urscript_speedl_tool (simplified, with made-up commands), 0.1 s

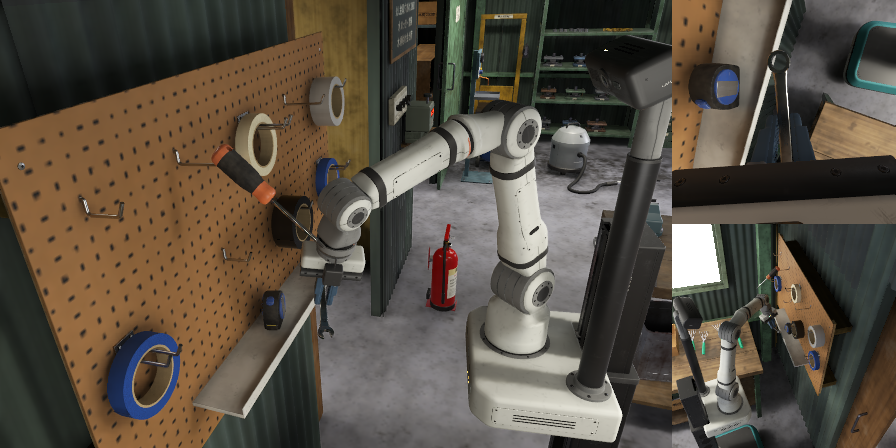R -47 543 786, -21 95 21, 98 19 8, 12. Camera 641, -2 44 90, 100 4 0

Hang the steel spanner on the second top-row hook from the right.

speedl(in_tool([0.124, 0.074, -0.132, 0.33, 0.15, -0.59]), a=5)
rq_move(255)
